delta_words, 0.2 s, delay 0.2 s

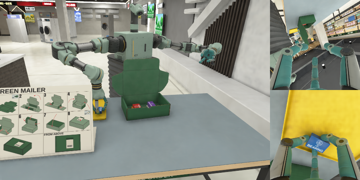R -219 534 936, 0 100 0, -8 0 100, 40, tips 0 -26 146, 24 13 146, -26 14 146. L 523 279 1285, -68 23 -70, 74 16 -66, 50, tips 0 37 147, 27 -15 147, -26 -15 147. Base. Camera 553, 1 39 92, 100 -2 0

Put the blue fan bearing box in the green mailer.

R right 17 up 74 near 23 ccw 2 close 15t500511496i483493493m519491492 L right 0 close 11t500491499i495503499m506503499 B500500500
